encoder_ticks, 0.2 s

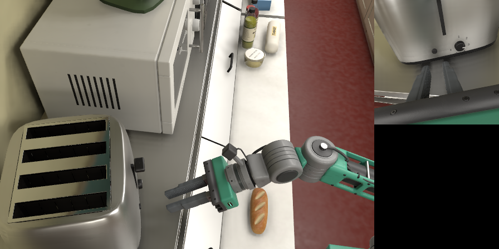R joints 5 -14 24 71 -23 31 4, 672 64 556, 88 26 -40, 28 -96 0, 24. Torso joints 584. Camera 576 501 1328, 9 -65 -75, -99 -14 0
2106,1888,2327,2858,1784,2406,2089,24,584

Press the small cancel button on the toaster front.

2143,1829,2316,2895,1734,2438,2113,60,584
